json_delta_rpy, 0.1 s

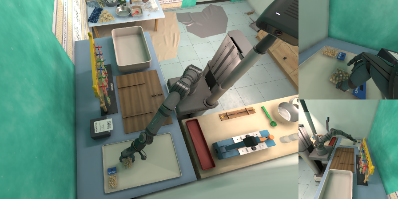R 577 407 42, 14 48 -86, 97 -23 3, 38, tips 13 5 105, 13 73 105, 5 36 62. Base. Camera 489 485 1001, -13 -42 -90, -97 23 3

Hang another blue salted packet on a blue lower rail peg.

{"arm": {"position": {"x": 0.0, "y": 0.0, "z": -4.1}}}
